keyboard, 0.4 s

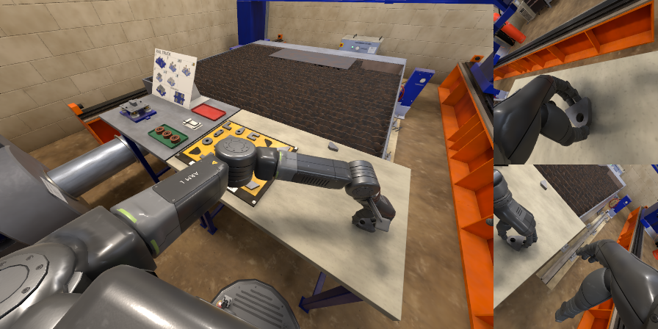R 484 330 88, 0 100 0, 34 0 94, 96, tips 15 -12 123, 21 106 124, 4 106 125, -13 107 122, -28 104 102. L 371 513 227, 0 100 0, -100 0 4, 43, tips 15 -17 125, 24 -75 126, 7 -75 125, -10 -40 64, -21 -39 57. Base. Head 20 45. Camera 1392, -1 73 69, 100 1 0

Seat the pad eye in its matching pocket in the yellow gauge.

L> a3 r20 w2 q2 x15 thumb 0 -2 -1 index 0 2 0 middle -1 2 -1 ring 0 0 -4 little 0 -1 -3
